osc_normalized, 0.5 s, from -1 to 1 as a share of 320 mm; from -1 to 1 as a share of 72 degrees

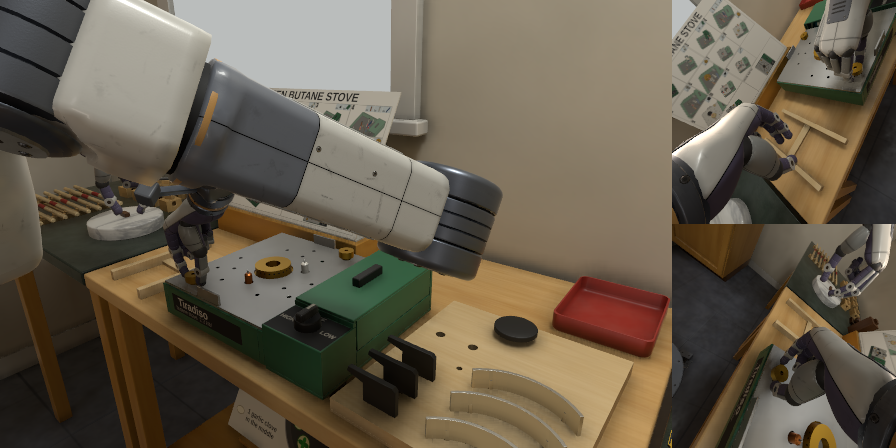R 401 -9 862, 1 -2 -100, 31 95 -1, 17, tips 15 24 124, 15 69 126, 7 43 74, -10 40 65, -21 39 59. L 473 186 932, 0 0 -100, -64 77 0, 24, tips 15 -27 124, 24 -67 126, 6 -67 125, -10 -41 66, -21 -39 59. Base. Camera -119 -509 1186, 85 40 -34, 41 -91 -3

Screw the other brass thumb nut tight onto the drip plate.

[-0.005, -0.002, 0.001, -0.001, 0.002, 0.745, 0.69, 0.000, 0.000, 0.000, 0.000, 0.000, 0.000, 0.000, 0.000, 0.000, 0.000, 0.000, 0.004, 0.000, 0.000, 0.000, 0.000, 0.000, 0.000, 0.000, 0.000, 0.000, 0.49, 0.000, 0.000, 0.000, 0.000, 0.000, 0.000, 0.000, 0.000, 0.000, 0.000, 0.000, 0.000, 0.000, 0.000, 0.000, 0.000, 0.000, 0.000]
